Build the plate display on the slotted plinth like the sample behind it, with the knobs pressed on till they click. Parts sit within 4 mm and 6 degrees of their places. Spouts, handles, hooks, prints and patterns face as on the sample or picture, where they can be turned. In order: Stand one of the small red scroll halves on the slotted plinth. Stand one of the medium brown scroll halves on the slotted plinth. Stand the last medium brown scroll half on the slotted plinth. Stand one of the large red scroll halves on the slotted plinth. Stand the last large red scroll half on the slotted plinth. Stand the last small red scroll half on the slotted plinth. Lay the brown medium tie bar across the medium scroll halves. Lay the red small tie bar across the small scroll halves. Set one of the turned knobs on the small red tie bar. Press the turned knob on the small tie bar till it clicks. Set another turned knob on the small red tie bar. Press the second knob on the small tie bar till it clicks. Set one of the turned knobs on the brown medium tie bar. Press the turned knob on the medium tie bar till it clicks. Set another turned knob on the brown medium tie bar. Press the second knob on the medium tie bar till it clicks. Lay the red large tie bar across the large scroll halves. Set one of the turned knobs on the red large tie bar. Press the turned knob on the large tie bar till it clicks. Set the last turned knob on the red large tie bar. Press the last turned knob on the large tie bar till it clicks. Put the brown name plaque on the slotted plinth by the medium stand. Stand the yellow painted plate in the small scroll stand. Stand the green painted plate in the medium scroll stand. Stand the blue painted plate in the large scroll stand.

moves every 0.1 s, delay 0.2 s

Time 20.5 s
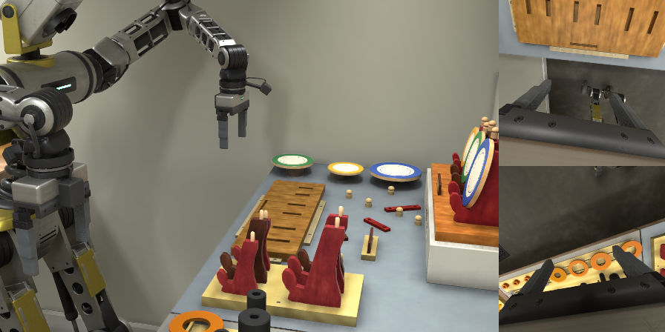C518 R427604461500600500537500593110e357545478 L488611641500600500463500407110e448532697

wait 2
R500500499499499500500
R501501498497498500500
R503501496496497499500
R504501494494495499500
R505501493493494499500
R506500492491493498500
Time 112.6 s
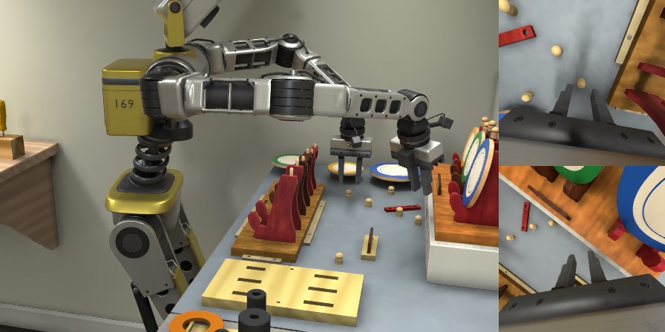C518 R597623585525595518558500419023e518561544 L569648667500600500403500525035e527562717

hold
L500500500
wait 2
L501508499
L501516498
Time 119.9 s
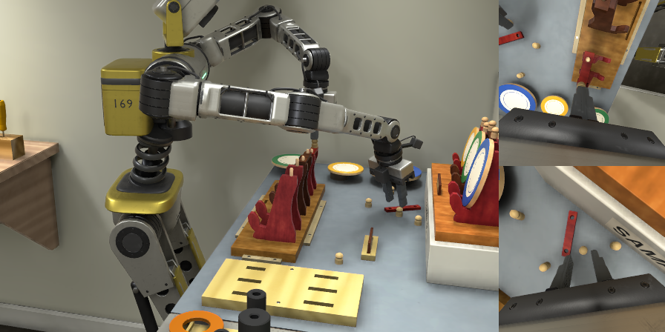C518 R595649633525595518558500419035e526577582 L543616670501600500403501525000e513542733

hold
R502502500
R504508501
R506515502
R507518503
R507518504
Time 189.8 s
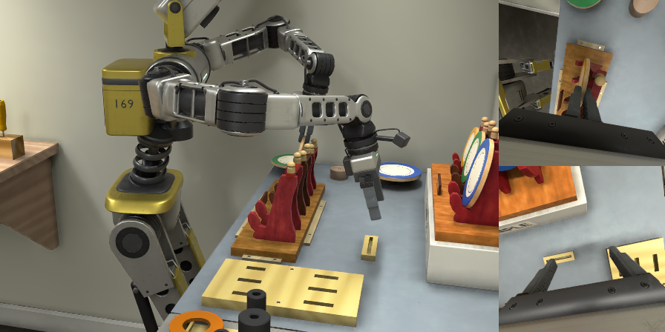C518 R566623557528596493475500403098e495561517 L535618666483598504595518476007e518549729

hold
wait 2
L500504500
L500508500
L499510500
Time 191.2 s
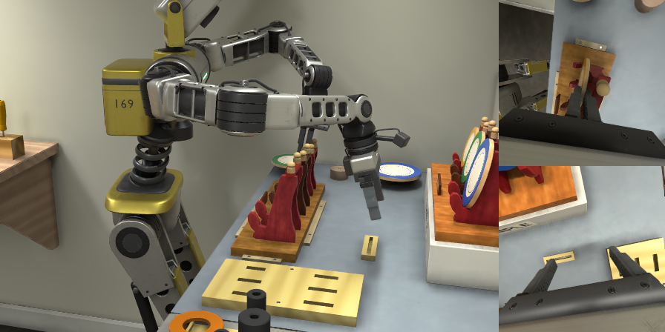C518 R566623557528596493475500403098e495560517 L535626666484599504595517476007e519553729

hold
hold
L499500500500500500510
L497499500500500500507
hold
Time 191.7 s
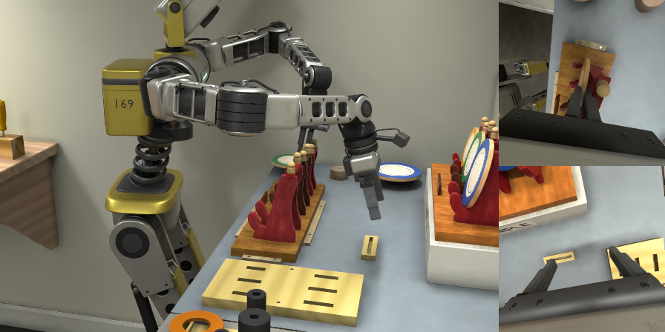C518 R566623557528596493475500403098e495560517 L535626666484599504596517476008e519554729

hold
hold
L501499500
L502492500
L503484500500500500518
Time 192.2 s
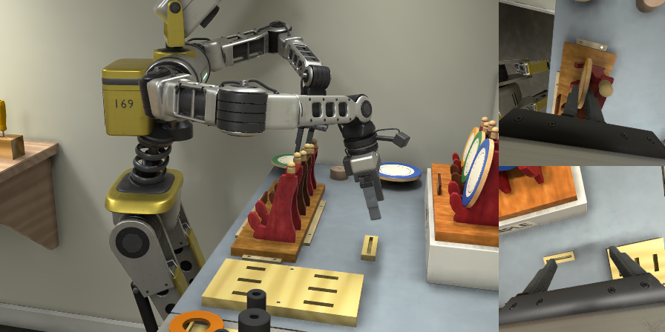C518 R566623557528596493475500403098e495560517 L534626666484599504596517476014e519553729

L504477499
L505471499500501501500
L507461501501502502500
L510455504503502502500
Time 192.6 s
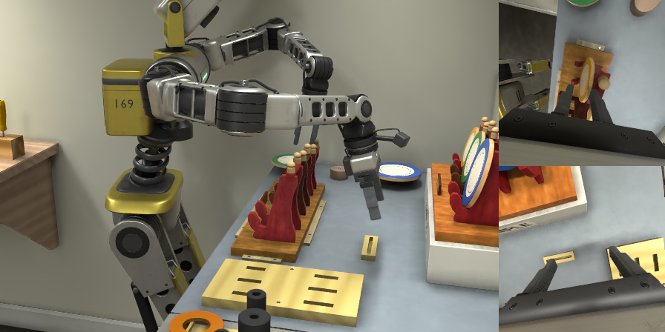C518 R566623557528596493475500403098e495560517 L536618666484599504595517476032e518551729

L510463508504504504500
L510480514506506507500
L509503520509508510500
L507521525510510512500
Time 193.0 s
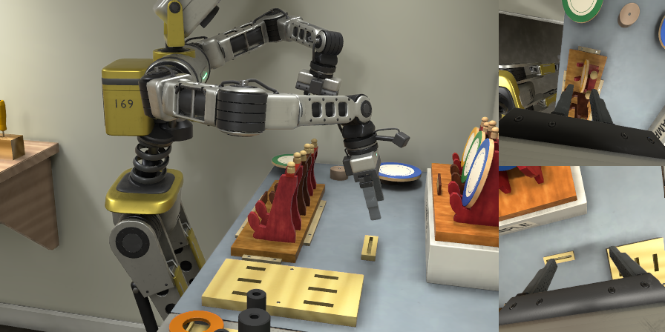C518 R566623557528596493475500403098e495560517 L539602668479597509593523472032e518545728

L506531528510510513500
L506534529510510513500e509514490
L505534528509510513500e509508486
L505533529509510514500e509510485
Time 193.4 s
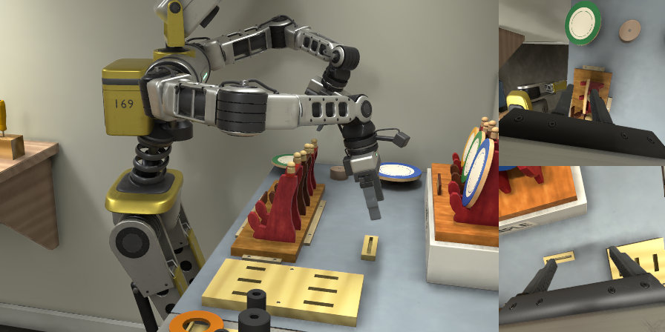C518 R566623557528596493475500403098e495560517 L543611679464590526583544464032e521549724

L505532530509509514500
L506532530509509514500
L506532529508509515500
L506532528508508515500
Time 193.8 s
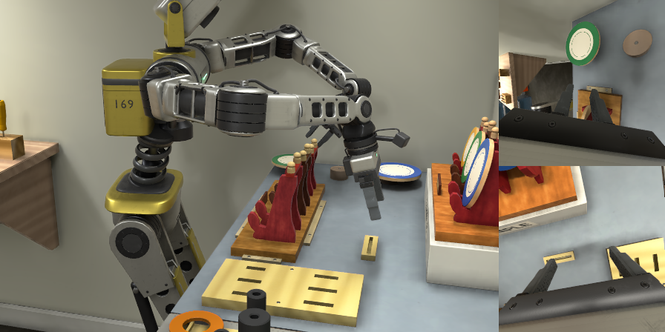C518 R566623557528596493475500403098e495561517 L545625692451576544565565461032e525555718

L505532529508508515500
L503531528507507514500
L500524523505505510500
L498517516502503506500
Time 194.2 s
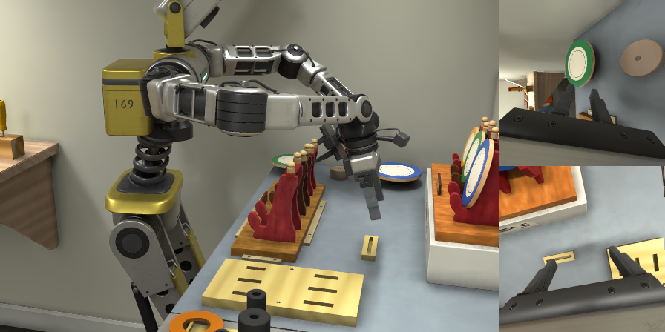C518 R566623557528596493475500403098e495561517 L547639705442557558543582463032e529568710

L497510510
L497505505500501501500
L498502502
hold
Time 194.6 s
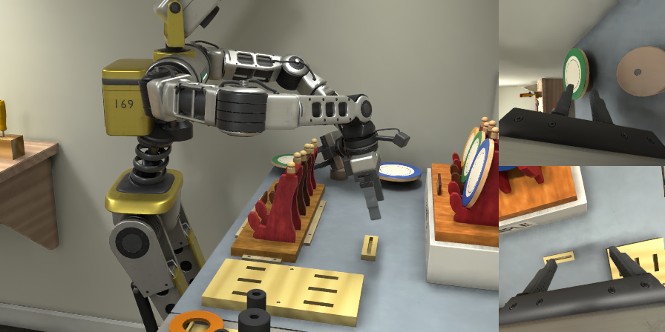C518 R566623557528596493475500403098e495561517 L546646711439550562535586464032e529576707

hold
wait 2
L495505506
L490510512
L487512515
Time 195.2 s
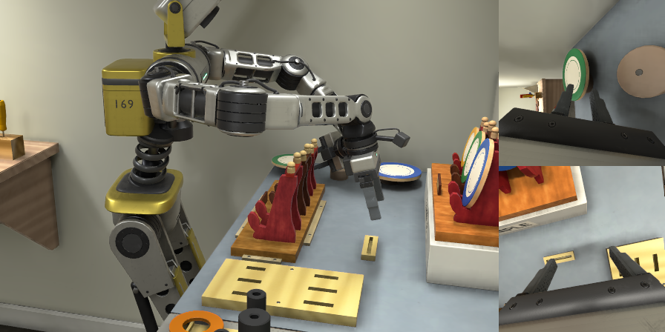C518 R566623557528596493475500403098e495561517 L546646711440550562535587464032e529576708

L489510513
L493506507
hold
hold
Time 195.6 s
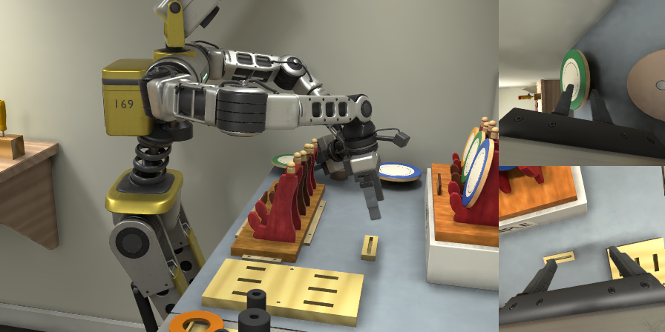C518 R566623557528596493475500403098e495561517 L541650717440550562535587464032e527577713

L500500500500499500468
hold
hold
hold
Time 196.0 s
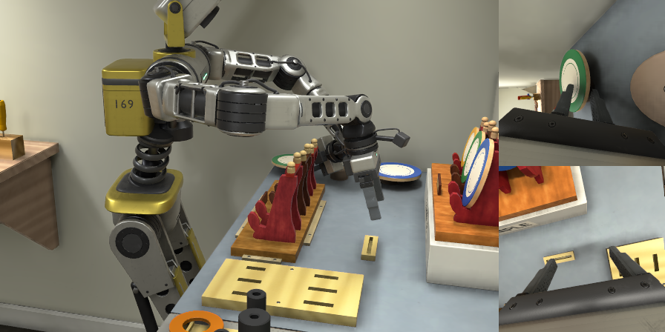C518 R566623557528596493475500403098e495561517 L540651717439550562535587464021e527577713

L500506500
L500499500
L499491501
L497486502497500496500
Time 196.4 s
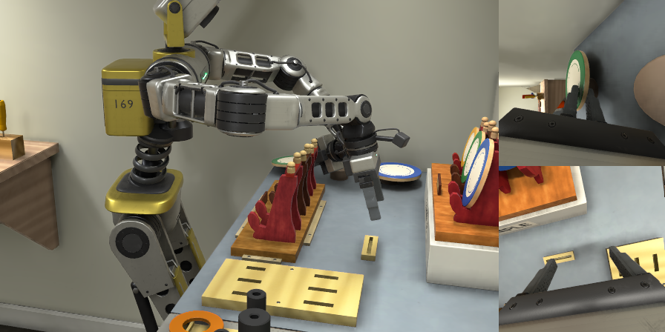C518 R566623557528596493475500403098e495561517 L540649717438547563532589467015e527577712

L497483503
L498479502e496477513
L499474501e497478510
R499500500 L499465499
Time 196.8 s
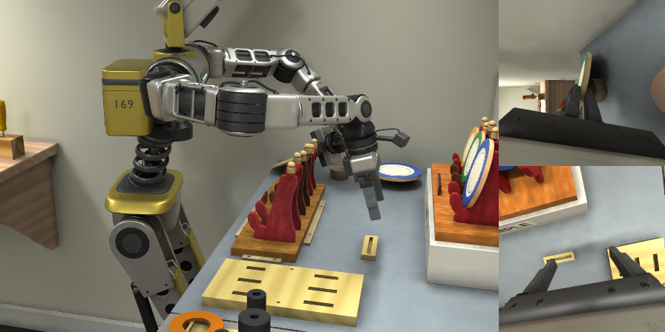C518 R566623557528596493475500403098e495561517 L539643718439549563534587465009e526571717

L499456496499500499500e494470510
L498450491499499498500e493458504
L495451485499498496500e493456499
L493457475497496493500e492463499
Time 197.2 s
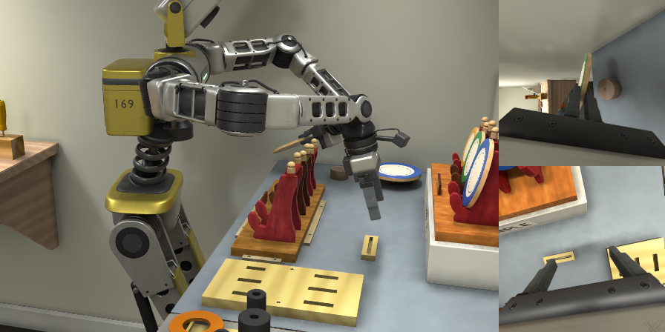C518 R566623557528596493475500403098e495561517 L539628718440551562536586463009e524560722

L490467465496495491500e492472499
L487479456494493488500e494480498
L486489450493492486500e497484494
L485494447492491486500e498486492
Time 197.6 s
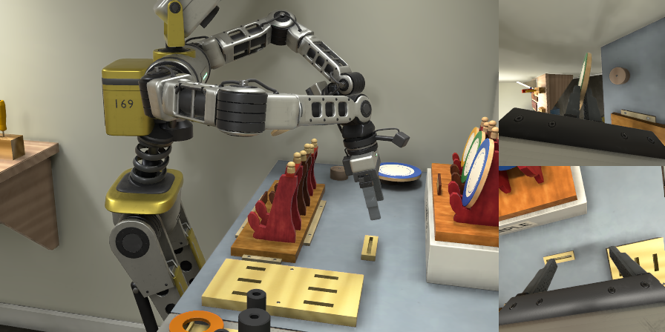C518 R566623557528596493475500403098e495561517 L536610708443560556547580462009e521544722

L486495445492491486500
L486496444492491486500
L487497444491490486500
L490499444491490487500e502489482
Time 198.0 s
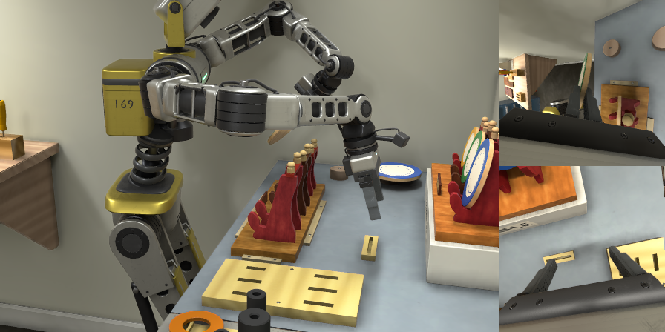C518 R566623557528596493475500403098e495561517 L529606685452577543567563461009e520537718

L494501443491490488500e503489477
L499503441491490488500e505493474
L503506441490490488500e506497472
L505509444490490489500e507500472
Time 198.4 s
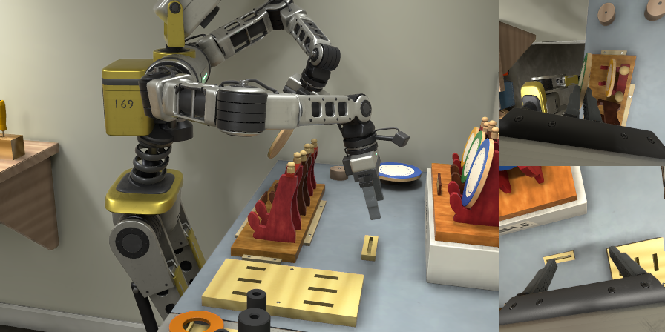C518 R566623557528596493475500403098e495561517 L525605661464589526583544465009e520533711

L506512450491491491500e506502473
L505513464494494494500
L503513478496496496500
L501510489
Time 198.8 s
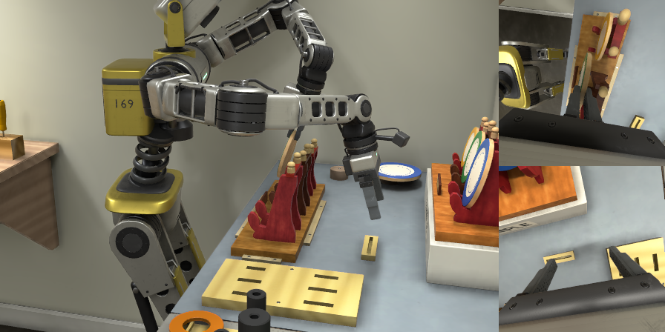C518 R566623557528596493475500403098e495560517 L526608638476596510593526473009e523532699

L500507496
L501504498
hold
L500500500
